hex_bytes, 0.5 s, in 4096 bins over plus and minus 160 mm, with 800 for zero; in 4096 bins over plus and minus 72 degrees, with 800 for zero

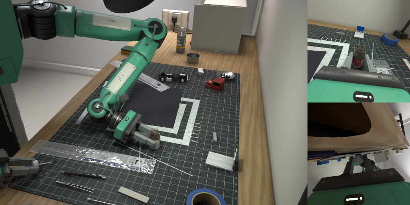R -355 606 588, 75 43 49, -55 0 84, 29. L 8 590 700, 90 30 -32, -34 0 -94, 35. Camera 1388, 1 54 84, 100 -1 0

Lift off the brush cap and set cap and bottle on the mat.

8007FF7FF7FE8018049427FF7F38057FD8077F954B
